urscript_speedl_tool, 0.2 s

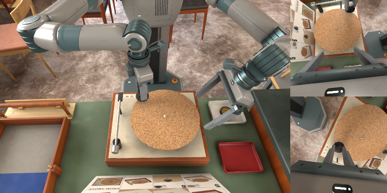R -32 572 440, 0 100 -1, 33 -1 -94, 30. L 192 577 364, -50 87 -3, -5 1 100, 128. Base. Camera 1514, -3 80 60, 100 4 0

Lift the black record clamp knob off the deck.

speedl(in_tool([-0.058, -0.095, 0.008, 0.03, -0.01, 0.66]), a=5) # right
rq_move(255) # right
speedl(in_tool([0.004, -0.008, 0.007, -0.07, -0.06, 0.06]), a=5) # left
rq_move(0) # left
set_base([0.000, 0.000, 0.00])
